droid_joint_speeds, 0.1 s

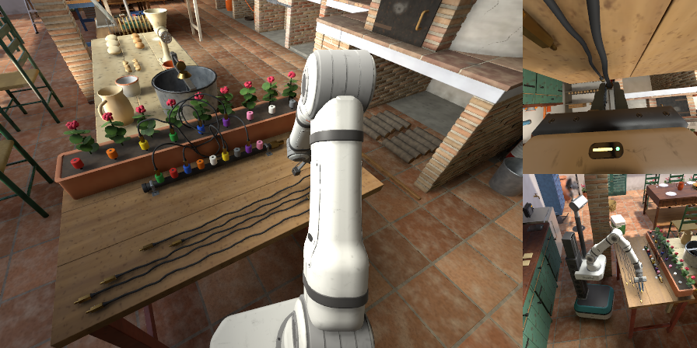R joints 14 36 114 -91 46 -37, 573 -288 850, 19 -78 -60, 98 22 2, 13. Torso joints 413. Base. Camera 3 131 1446, 68 -16 -71, -23 -97 0

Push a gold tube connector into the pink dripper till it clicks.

[0.17, -0.51, -0.34, 1.58, -0.28, -1.19, 1.00, 0.000, 0.000, 0.000, 0.00]
